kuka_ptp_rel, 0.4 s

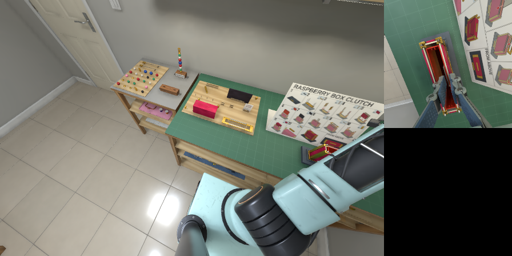R joints 35 55 -18 64 16 63 37, 489 -440 147, 0 0 -100, 100 1 0, 12. Torso joints 399. Base. Camera -18 163 720, 48 21 -85, 40 -91 0

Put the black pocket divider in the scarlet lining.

PTP_REL {A1 -0.17, A2 -3.42, A3 -0.65, A4 -1.92, A5 -0.79, A6 5.24, A7 0.55}
